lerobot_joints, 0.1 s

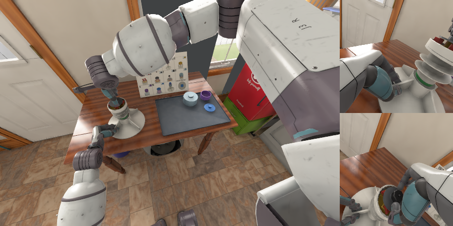R joints 130 16 -114 105 59 -64 91, 709 128 966, -1 -2 -100, 98 18 -1, 23, tips 24 28 133, 25 88 135, 9 54 93. L joints 15 14 -3 122 8 -48 72, 656 195 794, 54 -60 -59, -74 -67 -1, 0, tips 21 -45 153, 29 -65 154, 6 -65 154. Torso joints 453. Base. Head -17 51. Camera 202 -23 1403, 60 -19 -78, -30 -95 0
{"right_j1.pos": 129.7, "right_j2.pos": 16.3, "right_j3.pos": -113.8, "right_j4.pos": 105.2, "right_j5.pos": 58.5, "right_j6.pos": -63.7, "right_j7.pos": 90.6, "right_grip.pos": 19, "right_thumb_x.pos": 23.8, "right_thumb_y.pos": 27.7, "right_thumb_z.pos": 132.9, "right_index_x.pos": 24.9, "right_index_y.pos": 88.4, "right_index_z.pos": 135.0, "right_middle_x.pos": 9.0, "right_middle_y.pos": 53.9, "right_middle_z.pos": 92.5, "left_j1.pos": 15.5, "left_j2.pos": 13.8, "left_j3.pos": -2.6, "left_j4.pos": 121.7, "left_j5.pos": 7.8, "left_j6.pos": -48.2, "left_j7.pos": 72.3, "left_grip.pos": 0, "left_thumb_x.pos": 21.3, "left_thumb_y.pos": -44.6, "left_thumb_z.pos": 152.6, "left_index_x.pos": 29.0, "left_index_y.pos": -65.3, "left_index_z.pos": 154.5, "left_middle_x.pos": 5.8, "left_middle_y.pos": -65.2, "left_middle_z.pos": 154.4, "t1.pos": 452.7, "forward.pos": 0.0, "left.pos": 0.0, "turn_left.pos": 0.0, "pan.pos": -17.4, "tilt.pos": 51.3}

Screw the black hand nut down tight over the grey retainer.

{"right_j1.pos": 130.0, "right_j2.pos": 20.4, "right_j3.pos": -114.9, "right_j4.pos": 104.6, "right_j5.pos": 62.6, "right_j6.pos": -47.2, "right_j7.pos": 67.3, "right_grip.pos": 19, "right_thumb_x.pos": 23.8, "right_thumb_y.pos": 27.0, "right_thumb_z.pos": 132.8, "right_index_x.pos": 24.8, "right_index_y.pos": 88.3, "right_index_z.pos": 135.0, "right_middle_x.pos": 9.0, "right_middle_y.pos": 53.9, "right_middle_z.pos": 92.7, "left_j1.pos": 15.6, "left_j2.pos": 13.9, "left_j3.pos": -2.5, "left_j4.pos": 121.8, "left_j5.pos": 7.9, "left_j6.pos": -48.5, "left_j7.pos": 72.4, "left_grip.pos": 0, "left_thumb_x.pos": 22.7, "left_thumb_y.pos": -67.5, "left_thumb_z.pos": 144.2, "left_index_x.pos": 28.8, "left_index_y.pos": -55.3, "left_index_z.pos": 150.4, "left_middle_x.pos": 6.6, "left_middle_y.pos": -52.7, "left_middle_z.pos": 147.9, "t1.pos": 451.7, "forward.pos": 0.0, "left.pos": 0.0, "turn_left.pos": 0.0, "pan.pos": -17.3, "tilt.pos": 51.3}
